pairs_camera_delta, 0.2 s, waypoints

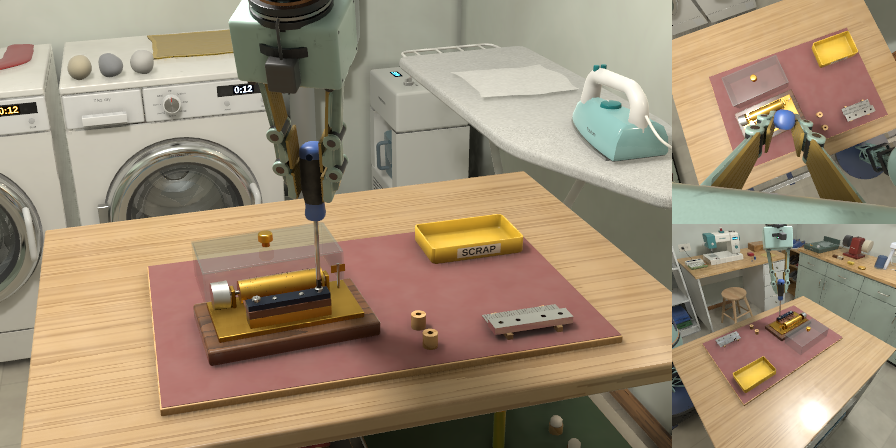R -30 -57 1134, 7 72 69, 96 12 -23, 31. Camera 652, -3 -91 -41

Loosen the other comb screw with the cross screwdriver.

position x=+4 y=+2 z=+2 rotation rx=-1.0 ry=-17.9 rz=-8.7 grip=-30
